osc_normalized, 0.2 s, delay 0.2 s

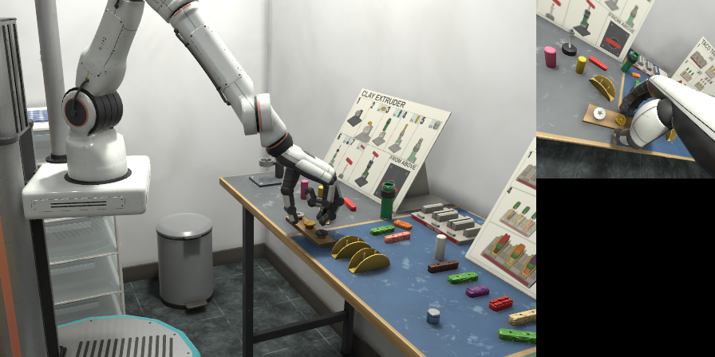R 577 -231 44, -1 1 -100, 100 0 -1, 46, tips 21 33 177, 34 100 178, 9 100 178, -14 57 94, -30 55 85. Base. Camera 278 -1434 549, 15 94 -32, 99 -16 1

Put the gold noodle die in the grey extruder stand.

[0.000, 0.002, -0.001, 0.000, 0.000, 0.000, 0.32, 0.000, 0.000, 0.000, 0.000, 0.000, 0.000, 0.000, 0.000, 0.000, 0.000, 0.000, 0.000, 0.000, 0.000, 0.000, 0.000, 0.000, 0.000]
